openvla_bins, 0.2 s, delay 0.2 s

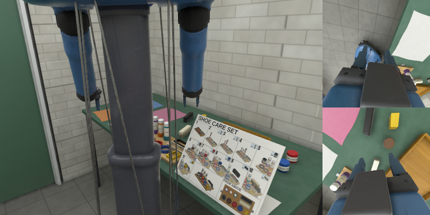R 196 -21 1554, 6 80 60, 99 1 -11, 71. L -425 15 1483, 3 94 34, 79 -23 57, 51. Base. Camera 680, -3 -94 -33

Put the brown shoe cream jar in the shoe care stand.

143 129 132 129 133 129 192 128 128 128 128 128 128 138 128 128 128
